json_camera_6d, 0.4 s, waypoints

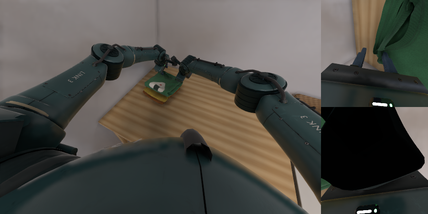R 134 -202 707, 2 -1 100, 50 -87 -2, 47. L 26 -259 750, 18 8 98, -49 87 2, 47. Base. Head 14 53. Camera 1277, 0 -61 -79
{"right": {"position": [0.134, -0.202, 0.707], "rotation": [-0.865, -0.501, 0.010, 0.501, -0.865, -0.019], "gripper": 0.047}, "left": {"position": [0.026, -0.259, 0.750], "rotation": [0.854, 0.484, -0.192, -0.490, 0.872, 0.018], "gripper": 0.047}, "base": [0.000, 0.000, 0.000], "head": [0.248, 0.919]}

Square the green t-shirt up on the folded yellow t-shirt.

{"right": {"position": [0.138, -0.202, 0.716], "rotation": [-0.873, -0.487, 0.013, 0.486, -0.872, -0.055], "gripper": 0.045}, "left": {"position": [0.031, -0.258, 0.759], "rotation": [0.856, 0.480, -0.191, -0.479, 0.876, 0.058], "gripper": 0.047}, "base": [0.000, 0.000, 0.000], "head": [0.248, 0.918]}
